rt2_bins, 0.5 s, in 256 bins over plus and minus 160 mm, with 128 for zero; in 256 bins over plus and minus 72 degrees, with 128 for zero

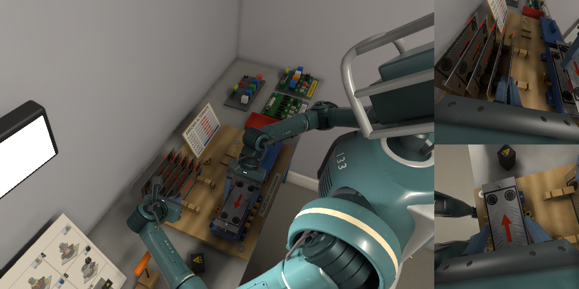R 360 32 95, -9 46 -88, 98 20 1, 76. L 522 143 81, 16 -78 -61, -98 -21 0, 3. Base. Camera 69 565 946, 41 -57 -71, -80 -60 2

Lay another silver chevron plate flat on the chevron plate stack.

0 128 128 110 129 128 128 101 128 128 128 128 128 128 255 128 128 128
